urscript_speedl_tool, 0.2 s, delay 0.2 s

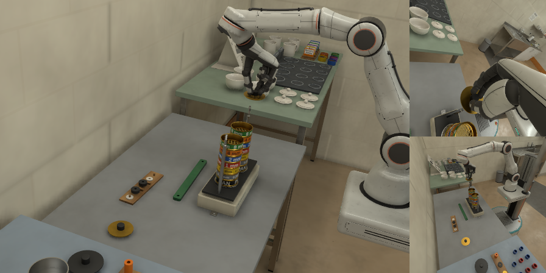R 240 591 1576, 0 100 1, 90 0 43, 14, tips 22 49 176, 33 85 178, 9 83 178, -14 61 79, -31 59 72. Base. Camera 1688, 4 45 89, 100 -9 0

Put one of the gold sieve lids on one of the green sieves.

speedl(in_tool([-0.089, -0.120, 0.143, 0.00, 0.00, 0.00]), a=5)
rq_move(254)
set_thumb([0.000, 0.000, 0.000])
set_index([0.000, 0.000, 0.000])
set_middle([0.000, 0.000, 0.000])
set_ring([0.000, 0.000, 0.000])
set_little([0.000, 0.000, 0.000])
set_base([0.000, 0.000, 0.00])
